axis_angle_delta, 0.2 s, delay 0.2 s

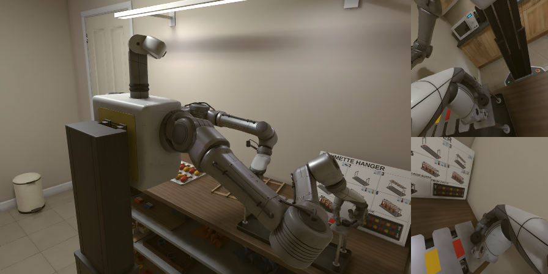R 443 -609 175, 0 0 -100, 61 -79 0, 35, tips 14 25 134, 26 76 135, 6 77 135, -11 44 70. L 449 -243 175, 0 0 -100, 97 26 0, 35, tips 14 -25 134, 25 -76 135, 7 -76 135, -11 -43 71. Base. Camera -482 -765 691, 73 63 -27, 66 -75 2

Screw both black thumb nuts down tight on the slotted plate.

right position: 0.4 0.0 0.0; rotation: 0.00 0.01 1.00 23.4; gripper: 3.6; thumb: 0.0 -0.1 0.0; index: 0.0 0.1 0.0; middle: 0.0 0.0 0.0; ring: 0.0 0.0 0.0
left position: 0.0 0.0 0.0; gripper: 1.6; thumb: 0.2 -1.2 0.0; index: 0.0 0.9 0.0; middle: 0.0 1.0 0.0; ring: 0.0 0.0 0.0
base: 0.0 0.0 0.0
